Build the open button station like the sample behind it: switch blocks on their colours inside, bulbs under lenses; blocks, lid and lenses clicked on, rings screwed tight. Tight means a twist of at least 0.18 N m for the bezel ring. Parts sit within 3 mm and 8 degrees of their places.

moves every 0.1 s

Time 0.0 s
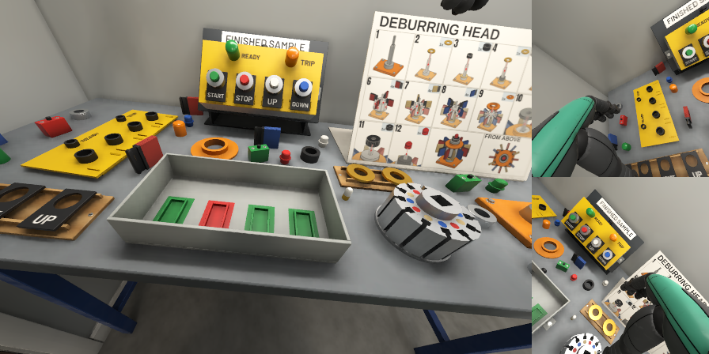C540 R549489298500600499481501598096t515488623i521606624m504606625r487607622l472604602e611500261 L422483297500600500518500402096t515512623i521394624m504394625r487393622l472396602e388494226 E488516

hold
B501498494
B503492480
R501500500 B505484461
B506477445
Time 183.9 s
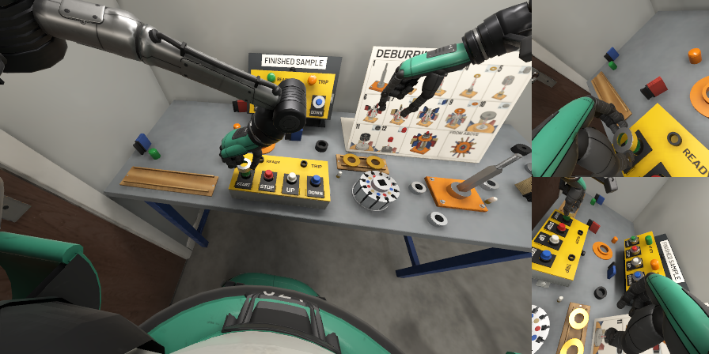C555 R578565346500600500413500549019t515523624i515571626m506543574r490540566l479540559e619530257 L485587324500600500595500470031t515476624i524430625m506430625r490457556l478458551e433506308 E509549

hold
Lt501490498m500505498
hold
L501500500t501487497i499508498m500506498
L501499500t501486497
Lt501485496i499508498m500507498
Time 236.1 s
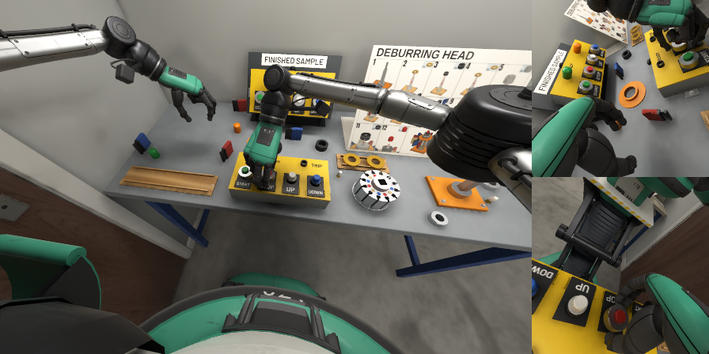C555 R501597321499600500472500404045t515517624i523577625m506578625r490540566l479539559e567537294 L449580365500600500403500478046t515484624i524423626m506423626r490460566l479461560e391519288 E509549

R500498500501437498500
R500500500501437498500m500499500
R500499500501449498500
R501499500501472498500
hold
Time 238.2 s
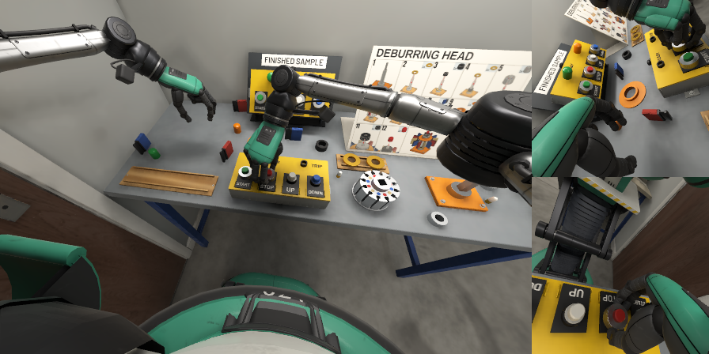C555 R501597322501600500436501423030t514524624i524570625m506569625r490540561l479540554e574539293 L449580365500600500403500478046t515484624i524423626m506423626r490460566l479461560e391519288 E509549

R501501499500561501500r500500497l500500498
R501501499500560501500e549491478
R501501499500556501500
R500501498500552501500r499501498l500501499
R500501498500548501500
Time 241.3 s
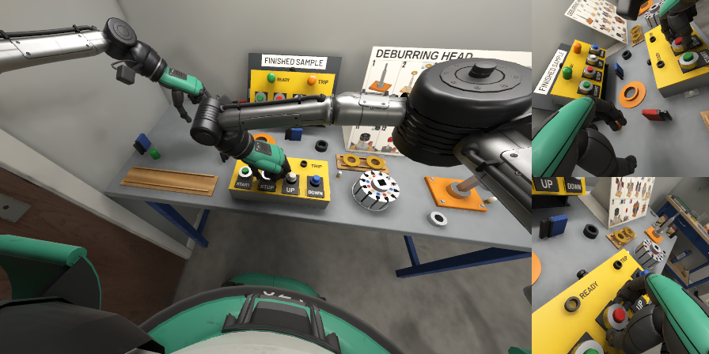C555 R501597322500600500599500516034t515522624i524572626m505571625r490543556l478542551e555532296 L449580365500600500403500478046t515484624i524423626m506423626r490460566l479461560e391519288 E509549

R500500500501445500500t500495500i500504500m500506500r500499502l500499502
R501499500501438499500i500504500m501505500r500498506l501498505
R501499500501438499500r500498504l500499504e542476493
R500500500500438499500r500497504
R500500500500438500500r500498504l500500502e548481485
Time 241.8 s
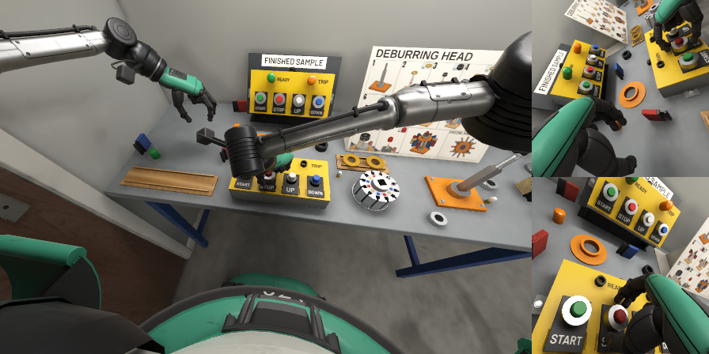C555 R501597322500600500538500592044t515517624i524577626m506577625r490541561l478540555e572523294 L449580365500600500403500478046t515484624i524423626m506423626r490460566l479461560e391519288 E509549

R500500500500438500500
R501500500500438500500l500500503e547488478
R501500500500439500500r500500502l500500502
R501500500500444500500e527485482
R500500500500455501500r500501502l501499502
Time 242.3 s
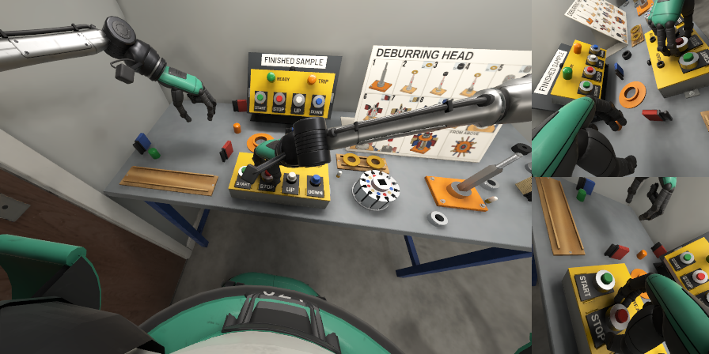C555 R501597321501600500439501579044t515517624i524577626m506577625r490539565l478540558e592516284 L449580365500600500403500478046t515484624i524423626m506423626r490460566l479461560e391519288 E509549

R500500501500465501500e501482495
R500501502500470501500
R500500502500471500500e500498500
R500500502500470500500e509527501
R500500500500469500500e513548501
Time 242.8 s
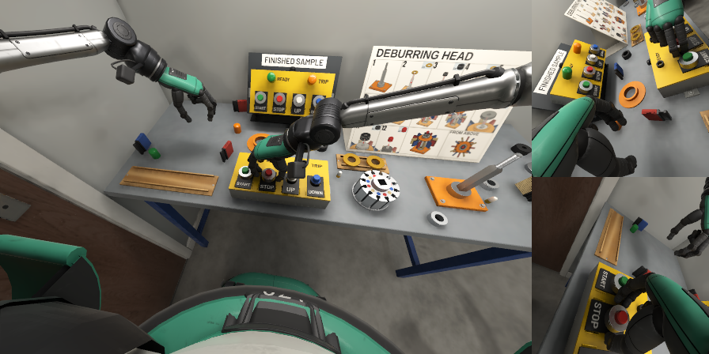C555 R501597322501600501406500535044t515517624i524577626m506576625r490540566l479539560e594514283 L449580365500600500403500478046t515484624i524423626m506423626r490460566l479461560e391519288 E509549

R501499500500468500500e509554501
R501500499500464500500e499552503
R500501498500453499500m501502500
R499501498500443499500m501503500
R497500499500437499500m501504501
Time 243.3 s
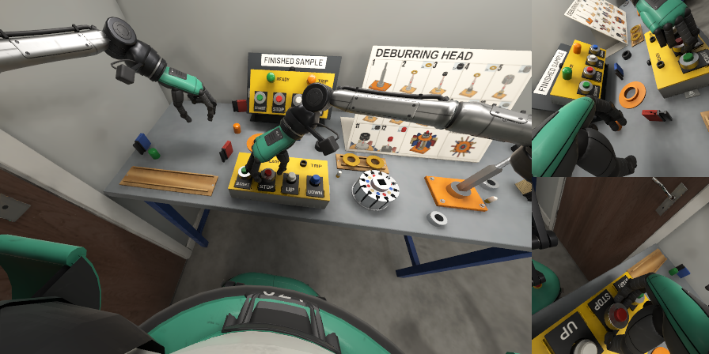C555 R501597322500600501406501466044t515517624i524577626m506576625r490540566l479539560e590536286 L449580365500600500403500478046t515484624i524423626m506423626r490460566l479461560e391519288 E509549

R498500500500436499500e445507523
R499499500500436499500m500500501
R500499499500436499500m500499500e440491516
R500499499501437499500
R500499500502437498500
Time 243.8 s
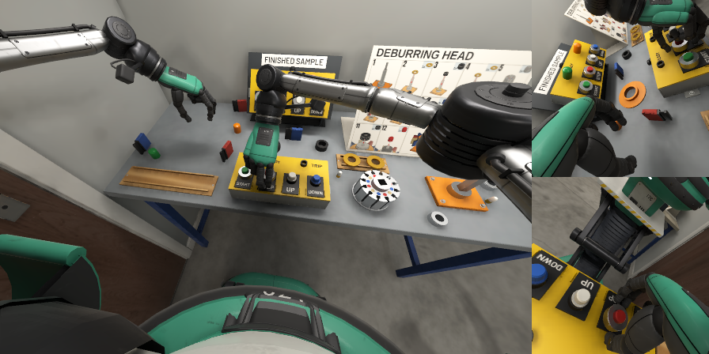C555 R501597322498600500486500401045t515517624i524577626m507577626r490540566l479539560e563537295 L449580365500600500403500478046t515484624i524423626m506423626r490460566l479461560e391519288 E509549

R500500500501437498500
R500499500501444498500
R500499500501465498500
hold
hold
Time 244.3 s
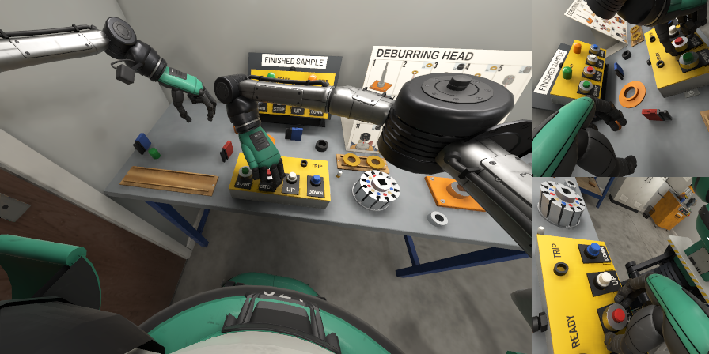C555 R501597321500600500556500417045t515517624i524577626m507577626r490540566l479539560e550535296 L449580365500600500403500478046t515484624i524423626m506423626r490460566l479461560e391519288 E509549

R501499501
hold
hold
Rt500504500i500496500m500495500
R500500499500502500500t500505500i500495500m500494500e500497500
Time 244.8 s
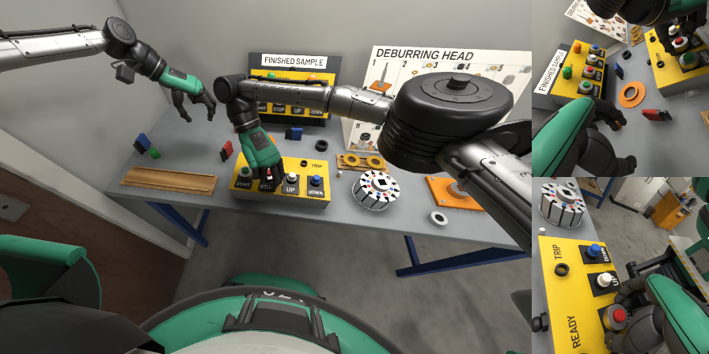C555 R501596322500600500556500417041t515518624i524575626m507575626r490540566l479539560e550535296 L449580365500600500403500478046t515484624i524423626m506423626r490460566l479461560e391519288 E509549

R500500499500504500500i500494500m500494500
R500500500500506500500t500504500i500494500m500494500
R501500500500515500500t500504500i500495500
R501500500500526500500t500501500i500499500m500499500
R500500500500542500500t502514497i499494498m499493497r500500498l500500498e523506500
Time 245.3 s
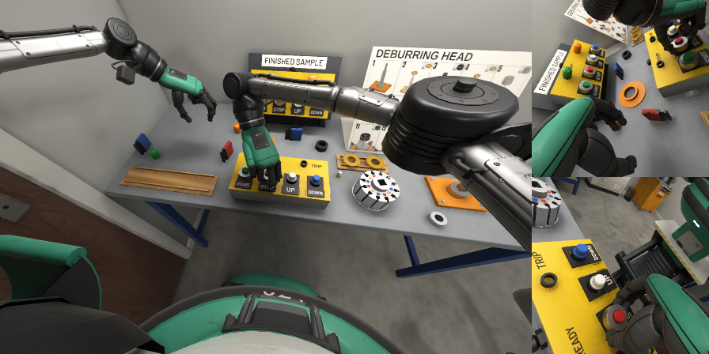C555 R501597322500600500532500405033t514521625i524570626m507570626r490540566l479539560e553536296 L449580365500600500403500478046t515484624i524423626m506423626r490460566l479461560e391519288 E509549

R500501501500553501500t504527491i498488496m499487494r500500497l500500497
R501500501500559501500t505536486i497483494m499483492l501500497
R501500500500560501500t504534487r500500497l501501497e553506491
R501500499500561501500t504534487i497481494m500482493r500500497
R501500499500561501500l500500498e558499482
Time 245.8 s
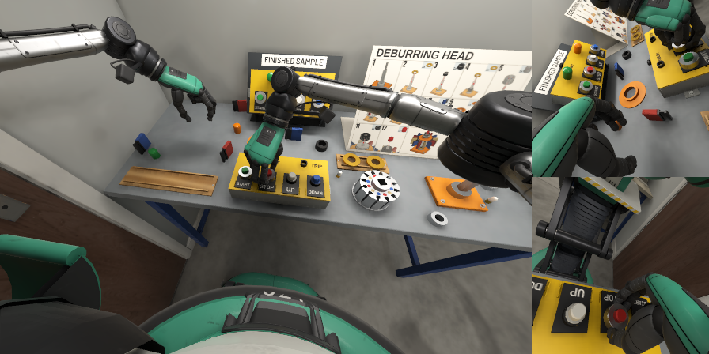C555 R501597322501600501436501423029t514524624i524569625m506568625r490540562l479540555e574539293 L449580365500600500403500478046t515484624i524423626m506423626r490460566l479461560e391519288 E509549

R500500499500561501500t505532488i498482495m500483494r500500497l500500498
R500500500500560501500t505529490i498484496m499485495l500500498
R500500499500556501500t504526492i498486497m499487496r500500497l500501498e539485480
R500501499500551501500t504522494i498488497m499489496l500501498e528472485
R500501499500546501500t503517496i498491498m500491497r500501498l500501498
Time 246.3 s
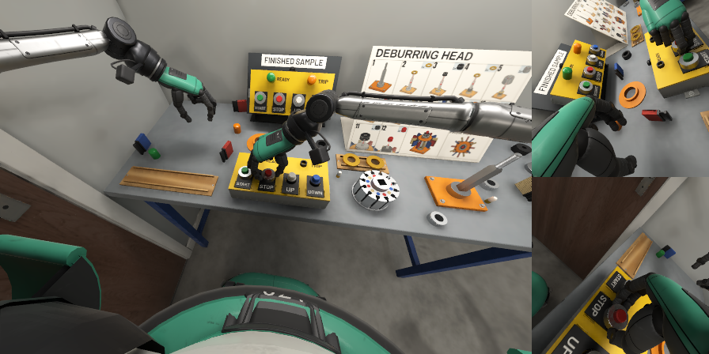C555 R501597322501600500400501508029t514524624i524569625m506568625r491540558l479541552e595533283 L449580365500600500403500478046t515484624i524423626m506423626r490460566l479461560e391519288 E509549

R500501499500542500500t503514497i498493499m500493498
R500501499500540500500t503512498l500501499e505488496
R500501498500540500500t503514497i499492498r499501499
R500501499500543501500t504517496i499491498m500492497
R500500499500546500500t504518495r499501499
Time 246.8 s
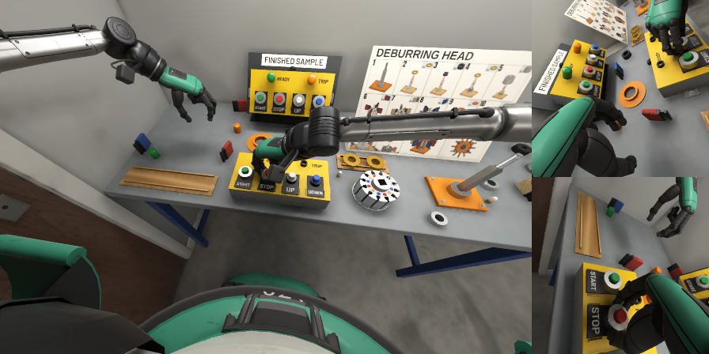C555 R501597322500600500430500571030t513523624i524569626m506568625r490541557l478542551e598527281 L449580365500600500403500478046t515484624i524423626m506423626r490460566l479461560e391519288 E509549

R500500499500551500500t505520495i499490498m500490497r500502499
R500500500500557500500t506521494i498489497m500489496
R499500500500560500500t505522494i498488497m500488496e458514523
R499499500500561500500t505521494m500489496
R499499500500562499500
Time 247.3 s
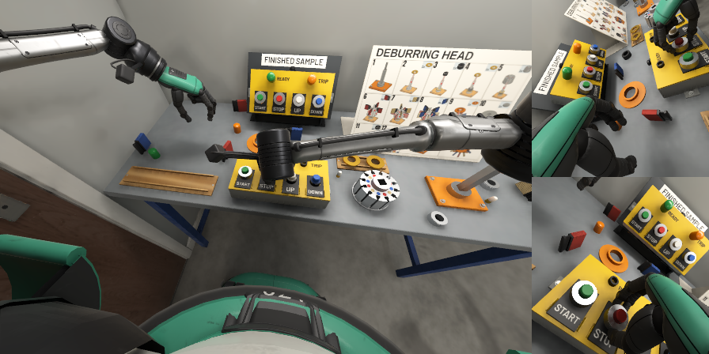C555 R501597322499600500519500598029t512524624i524568626m506568625r490543556l478542551e584534290 L449580365500600500403500478046t515484624i524423626m506423626r490460566l479461560e391519288 E509549

R499499499499562499500e445511517
R500500498499562499500t508517496i498492498m500492497e445492514
R500500498499562499500t511516497e446477511
R499499498499562499500t514516497e453483506
R498499500499561500500t516515497e462497502
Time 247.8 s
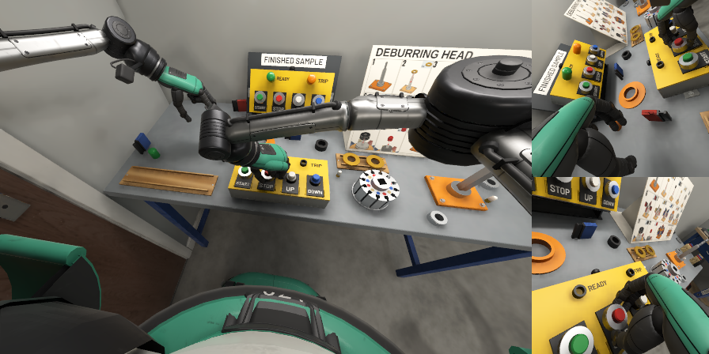C555 R501597321500600501594500533028t510524624i524569626m506567625r490543556l478542551e559531296 L449579365500600500403500478046t515484624i524423626m506423626r490460566l479461560e391519288 E509549

R498499501498546500500t515514497m500493498e475502500
R499500501499523500500
R500500500499507500500t513515497
Rt509517496i498490497
Rt506521494i498489496m500490496
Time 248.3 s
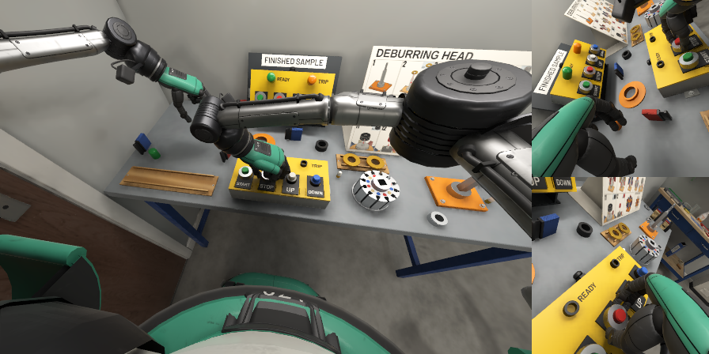C555 R501597322500600501600500504030t516523624i524568625m506568625r490543556l478542551e553532296 L449580365500600500403500478046t515484624i524423626m506423626r490460566l479461560e391519288 E509549

Rt504514497i498492498m500493498
Rt501503500i499498500m500498500
Rt500499500i500501500m500501500
Rt500498500i500502500m500502500
Rt500498500i500502500m500502500
Rt500498500i500502500m500503500
Rt500494500i500508500m500508500r500499502l500499501
Rt500493500i499511500m500509500r500497503l500500503
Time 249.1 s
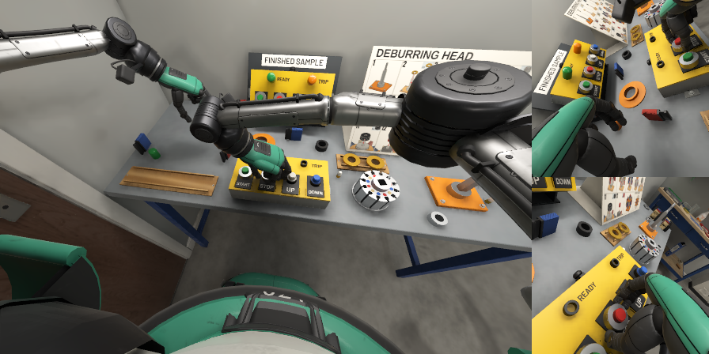C555 R501597321500600500600500503042t516518624i525575626m506575625r490542557l478541552e553532296 L449580365500600500403500478046t515484624i524423626m506423626r490460566l479461560e391519288 E509549

R500499500t500495500i499509500r500498506l500499503
Ri499503500m500503500r500499504l501498506
Ri500499500r500500503
Rr500500502l500500503
R500497500500499500500t499500500r500500502l500500502
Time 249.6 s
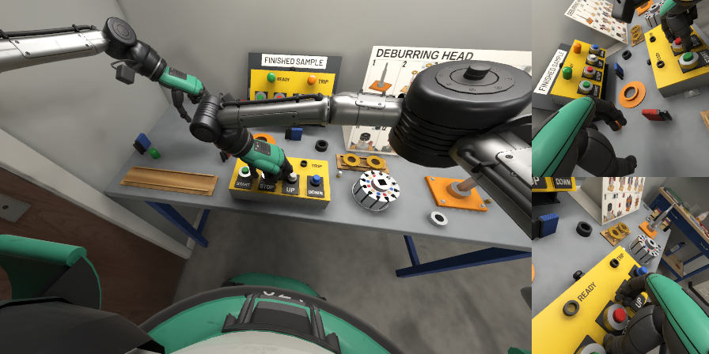C555 R501597321500600500600500503050t516514624i524580626m506580625r490540563l478540558e553532296 L449580365500600500403500478046t515484624i524423626m506423626r490460566l479461560e391519288 E509549

R502487499500496500500r500500502e505488500
R508476498501490500500r500500502e513474500
R525472494501476500500r500500502e535463497
R540476490501464500500r500500502l500500501e557464491
R548483489502457500500e570469483
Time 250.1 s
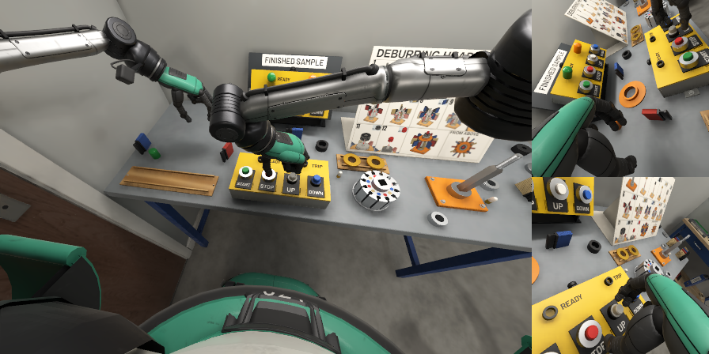C555 R512586319499600502592500539050t515514624i524580626m506580625r490540566l478539559e566520294 L449580365500600500403500478046t515484624i524423626m506423626r490460566l479461560e391519288 E509549

R548489489502455500500
R545494490501453500500
R541496490501453500500
R539497491501453500500e574496441
R538498491501454501500e572503429
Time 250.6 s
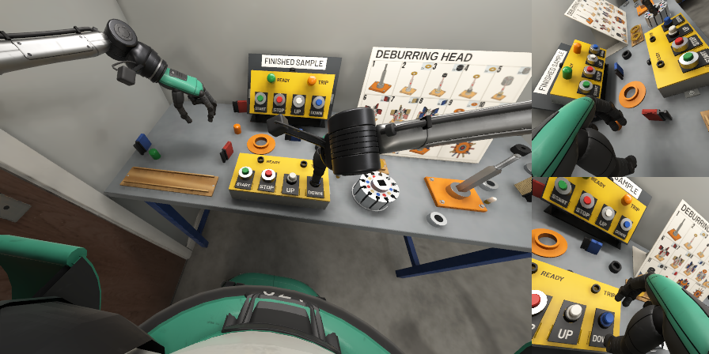C555 R533584314496600502535500594050t515514624i524580626m506580625r490540566l478539560e603513275 L449580365500600500403500478046t515484624i524423626m506423626r490460566l479461560e391519288 E509549

R537498491500454501500e565514419
R535499491500454501500e551521416
R533499493500457501500
R529500494500461501500
R527500495499463501500
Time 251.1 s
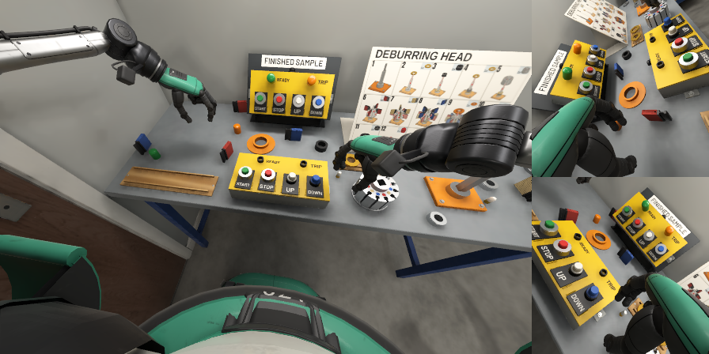C555 R548584310494600497463500593050t515514624i524580626m506580625r490540566l478539560e625521238 L449580365500600500403500478046t515484624i524423626m506423626r490460566l479461560e391519288 E509549

R526499496499463501500
R527499496499463501500
R528499495499462501500
R528500494499460500500
R529499494499457501500
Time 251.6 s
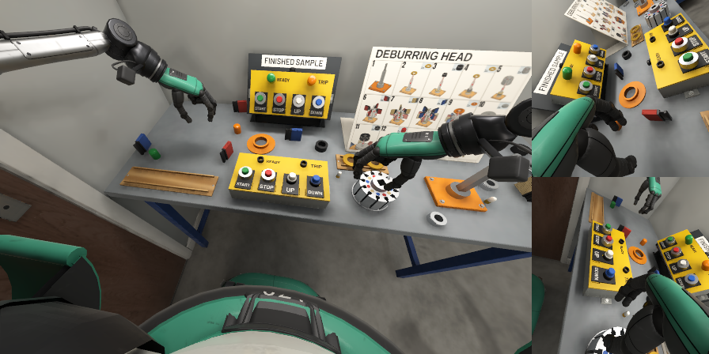C555 R562584307496600492415500552050t515514624i524580626m506580625r490540566l478539560e627526229 L449580365500600500403500478046t515484624i524423626m506423626r490460566l479461560e391519288 E509549

R530500493498454501500
R531500493498452500500e496491528
R531501493498452499500e494489532
R533501493498452499500e492490532
R534503491497452498500e491492530
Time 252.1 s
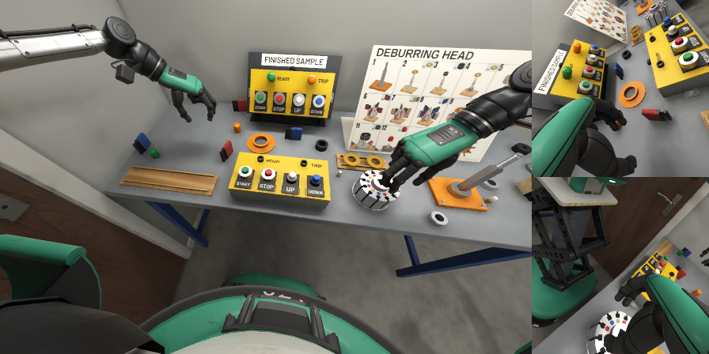C555 R579583303502599489403499475050t515514624i524580626m506580625r490540566l478539560e625522240 L449580365500600500403500478046t515484624i524423626m506423626r490460566l479461560e391519288 E509549

R535504491497452498500
R536505491498452497500
R537507491498452497500
R539509490498452496500e495497512
R541514489499452496500e498497504
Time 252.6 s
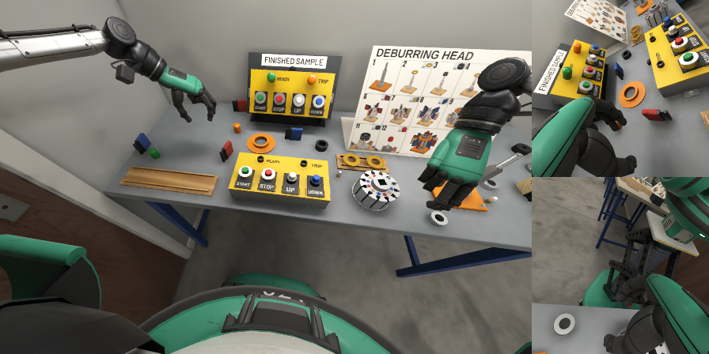C555 R597587299513599493451500413050t515514624i524580626m506580625r490540566l478539560e622521250 L449580365500600500403500478046t515484624i524423626m506423626r490460566l479461560e391519288 E509549

R542519489499453496500
R536527491499458496500
R527532493499464496500
R516531496500475497500
R507525499500486498500
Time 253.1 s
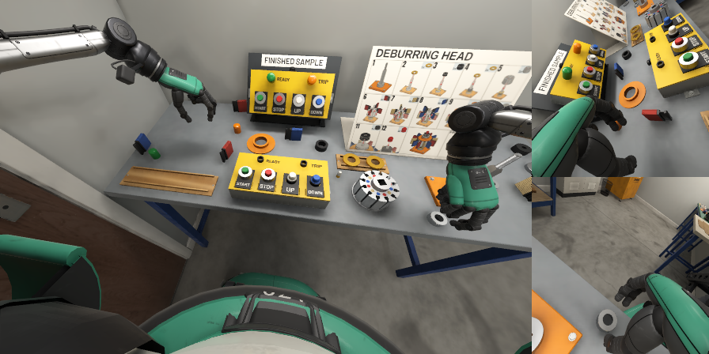C555 R611601296517599502508500400050t515514624i524580626m506580625r490540566l478539560e623524248 L449580365500600500403500478046t515484624i524423626m506423626r490460566l479461560e391519288 E509549

R502515500500494499500
hold
hold
hold
hold
R500508497
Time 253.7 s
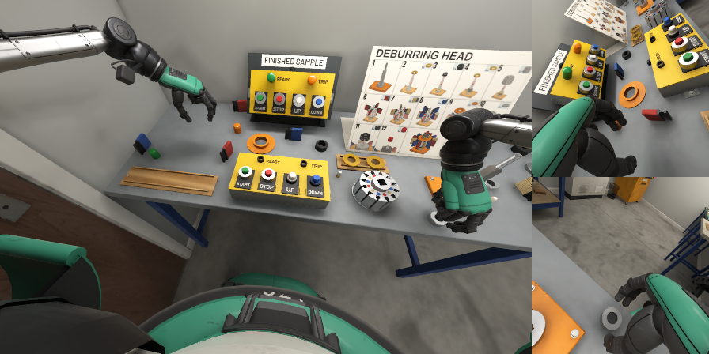C555 R611604296518598502512500401050t515514624i524580626m506580625r490540566l478539560e623525249 L449580365500600500403500478046t515484624i524423626m506423626r490460566l479461560e391519288 E509549

R501516495
R501519495
R501516498e499501503
R500509500
R499503500
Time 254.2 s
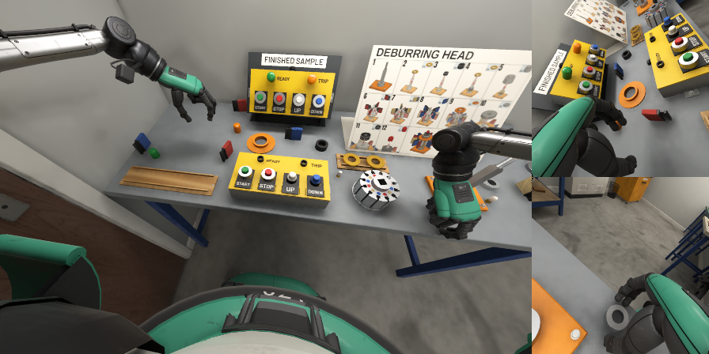C555 R612610294518598502512500401050t515514624i524580626m506580625r490540566l478539560e622526250 L449580365500600500403500478046t515484624i524423626m506423626r490460566l479461560e391519288 E509549

hold
Rm500499500
hold
Rt500506500i500494500m500494500
Rt500510500i500489500m500489500
Rt501505500i500497500m500498500l501500499
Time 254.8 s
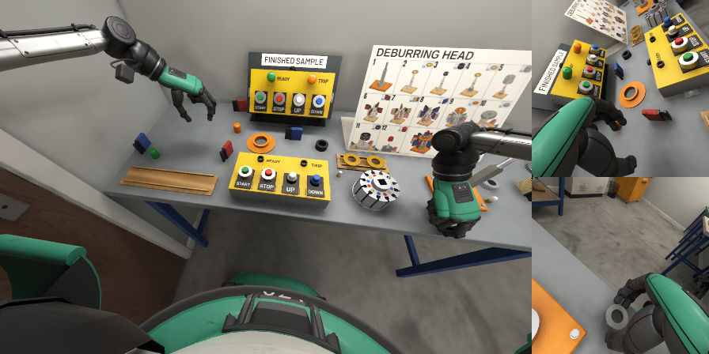C555 R611611294518598502512500401037t515521625i524573626m506573625r490540566l478539560e622526250 L449580365500600500403500478046t515484624i524423626m506423626r490460566l479461560e391519288 E509549

Rt501513498i499494499m500494499r500500497l501500498
Rt502519495i499491498m500491497l501500497
Rt501516496i499491498m500491498r500500497
Rt501510498i499493499m500494499r500500497l501500497
Rt500511497i499492498m499494498r500500497
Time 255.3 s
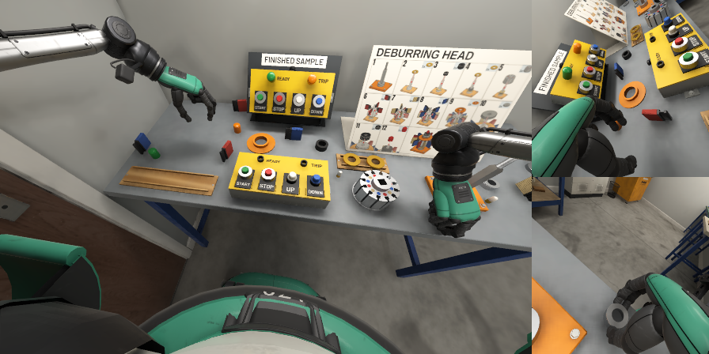C555 R611611294518598502512500401031t516525624i524572625m507571625r490540562l479539556e622526250 L449580365500600500403500478046t515484624i524423626m506423626r490460566l479461560e391519288 E509549

R500494500t501512497l500500498
R500483500t501514497i499491498m500492498r500500497l500500498
R494469503500499499500t501515496l500500498
R484458508500497499500t501516496r500501497l500501498
R470456515500494500500t501517496l500501498
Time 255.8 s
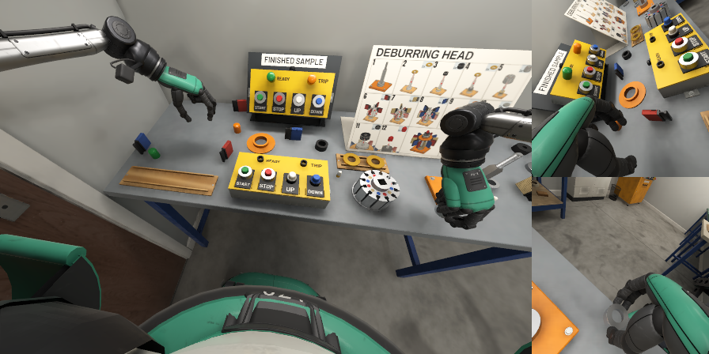C555 R607598296518598503514500401030t515525624i524571625m506570625r491541558l479540553e622523249 L449580365500600500403500478046t515484624i524423626m506423626r490460566l479461560e391519288 E509549

R458463522500493500500t501519495i499490498m500491497e486483527
R450473526500492500500t502520495i499489498r499501499l500501499e479484537
R446481528500492500500r499501499l500501499e474486541
R444487528500491500500e469491543
R442492527500491500500e464492543
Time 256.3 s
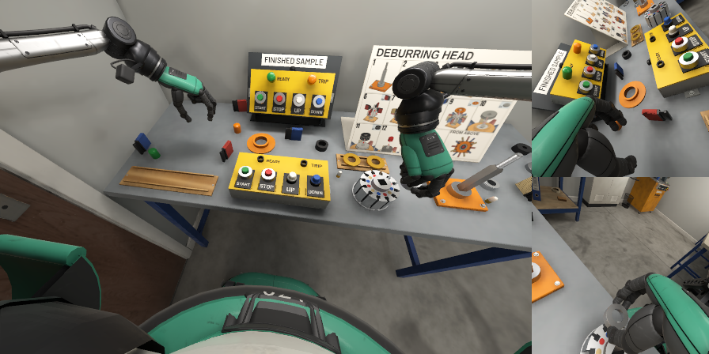C555 R582586310518598506528500404030t515525624i524571625m507570625r490542557l478541551e612516266 L449580365500600500403500478046t515484624i524423626m506423626r490460566l479461560e391519288 E509549

R441495526500491501500t502517495i498491498r500501499e461496541
R441497525500490501500t502516496m499492497e454490539
R441499523500490501500t501515496i499492498e451493536
R440498522500490500500m500493498e450496531
R439501518500491500500m500493498r500501500e450503527
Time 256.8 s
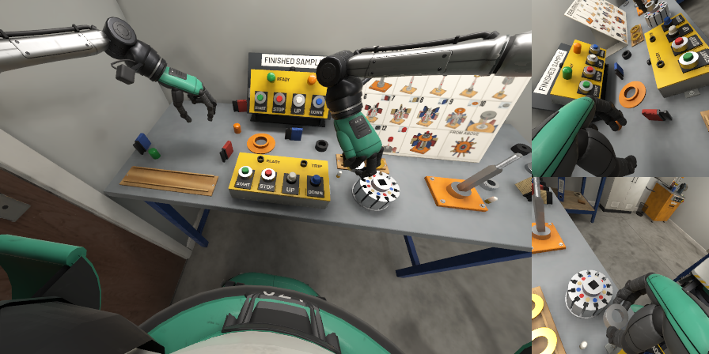C555 R552586322517598508544499410030t515525624i524571625m506570625r490542556l478541551e589513285 L449580365500600500403500478046t515484624i524423626m506423626r490460566l479461560e391519288 E509549

R438501516500491500500t501517496i499491498e448505523
R438500510501492501500e449506519
R438500503501492501500e451506514
R444500493501494501500e461504508
R455499483500495501500t501516496e472501504
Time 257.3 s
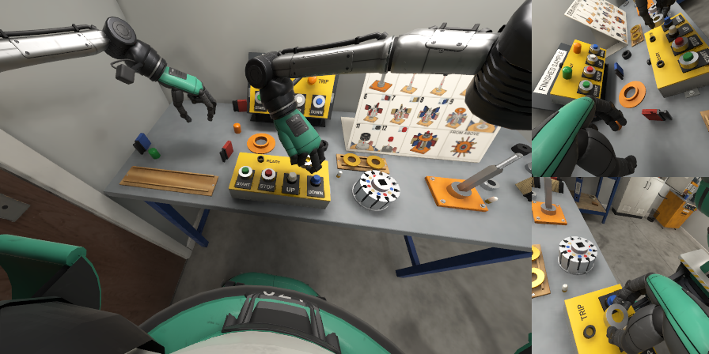C555 R523586324516598510554500416030t515525624i524571625m506570625r490543556l478542551e564516294 L449580365500600500403500478046t515484624i524423626m506423626r490460566l479461560e391519288 E509549

R470503480500497500500
R485508485500498500500t501515496i499492498
R495511492
hold
hold
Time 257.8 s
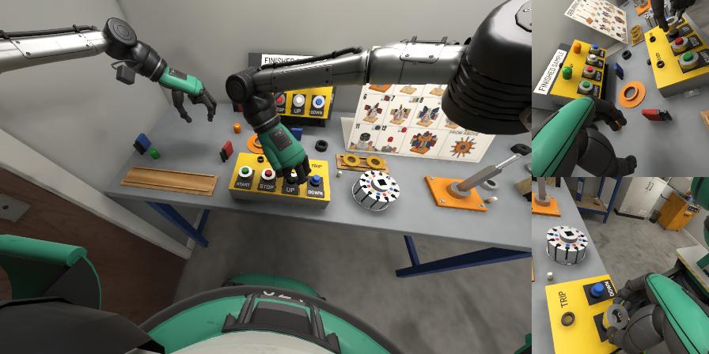C555 R517589319515598510557500418030t515525624i524571625m506570625r490543556l478542551e559518295 L449580365500600500403500478046t515484624i524423626m506423626r490460566l479461560e391519288 E509549

R500499500
hold
Rt502516496
hold
R501502500
R501507500
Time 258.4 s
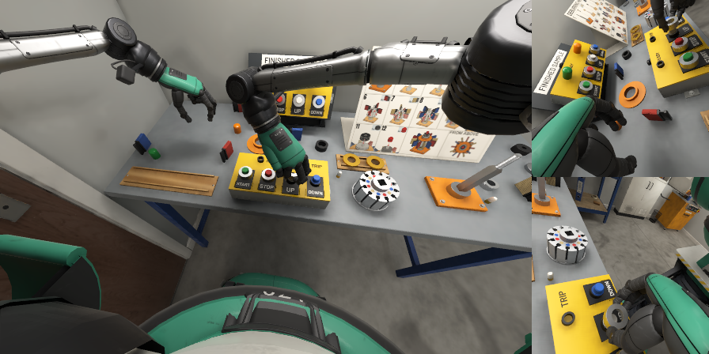C555 R517590319515598510556500417030t515525624i524571625m506570625r490543556l478542551e560518295 L449580365500600500403500478046t515484624i524423626m506423626r490460566l479461560e391519288 E509549

R500510500
R500510500
R500508500
R500507500
R500507500
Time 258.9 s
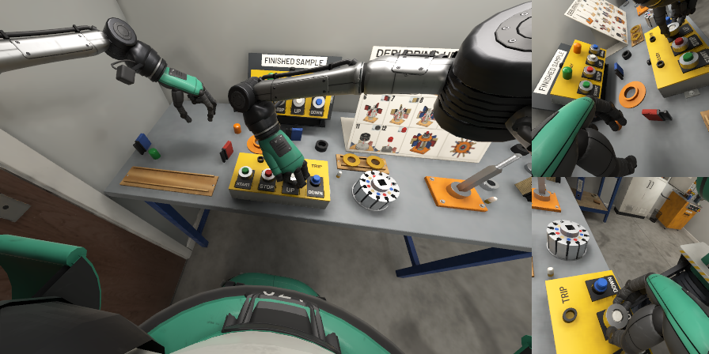C555 R517594319515598510556500417030t515525624i524571625m506570625r490543556l478542551e559521295 L449580365500600500403500478046t515484624i524423626m506423626r490460566l479461560e391519288 E509549

R500507500
R500505500
hold
Rt501517496i498491499
Rt501517495i498491498
hold
R500502500500502501500t501515496i498492498
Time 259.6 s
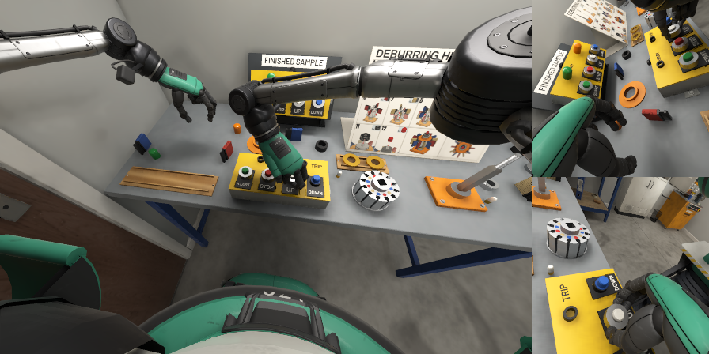C555 R517595320515598510556500417030t515525624i524570625m506570625r490543556l478542551e559522296 L449580365500600500403500478046t515484624i524423626m506423626r490460566l479461560e391519288 E509549

R500502500500511501500e501499500
R499502501500523500500t502519495i498491498m500492497
R499502501500539500500t502520494i499490498m500491497
R500503502500551501500e521513499
R501503502500558501500
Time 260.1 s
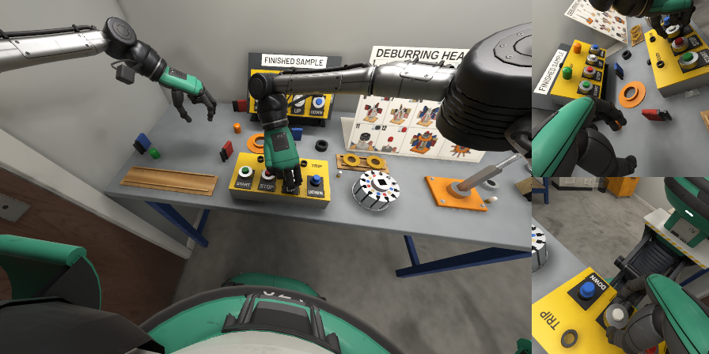C555 R517596320518598501503500400029t516525624i524570625m506570624r490543556l478542551e563524295 L449580365500600500403500478046t515484624i524423626m506423626r490460566l479461560e391519288 E509549

R501503502500560501500e537505494
R501503502500560501500
R502503501500560501500e550498485
R502503501500560501500
R502503501500559501500e552492475
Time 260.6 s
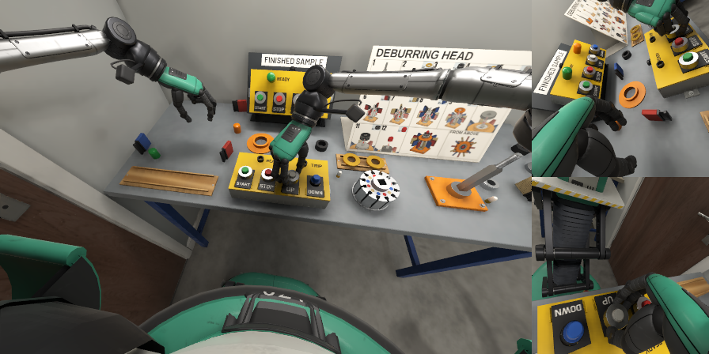C555 R517596320511598486416501445029t516525624i524570625m506569624r490543556l478542551e584525290 L449580365500600500403500478046t515484624i524423626m506423626r490460566l479461560e391519288 E509549

R502503500500559501500
R502503500500560501500e544483469
R502503500500560501500t500521495m500492498
R502503499500557501500e519461475 Le499501500
R501502499500541501500
